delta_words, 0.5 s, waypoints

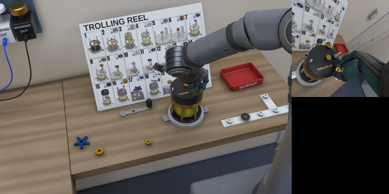R 113 694 713, -1 100 0, 68 0 73, 11, tips 14 27 104, 20 50 105, 5 50 105. Base. Camera 1658, -4 70 71, 100 6 0

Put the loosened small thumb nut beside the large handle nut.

R near 2 ccw 62 close 11t499513496i499495498m500494497 B500500500
